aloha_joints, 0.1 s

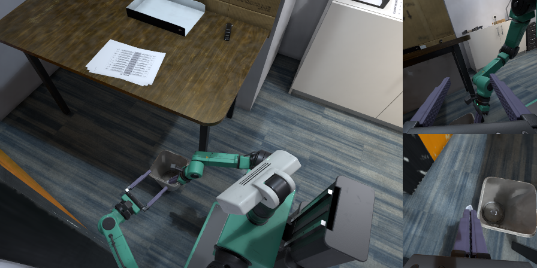R joints -4 30 -17 93 -153 47 10, 459 -163 323, 53 15 -83, 14 -99 -9, 2. L joints 42 36 -37 94 133 -74 98, 428 -23 661, -27 -96 -7, -94 28 -20, 80. Torso joints 384. Camera 135 284 1646, 20 -50 -84, -90 -43 4
[0.727, 0.636, -0.652, 1.645, 2.320, -1.297, 1.712, 1.00, -0.064, 0.529, -0.294, 1.628, -2.664, 0.824, 0.173, 0.02, 0.384]

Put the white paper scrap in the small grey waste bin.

[0.732, 0.640, -0.649, 1.656, 2.323, -1.293, 1.726, 1.00, -0.068, 0.534, -0.290, 1.648, -2.664, 0.838, 0.179, 0.00, 0.359]
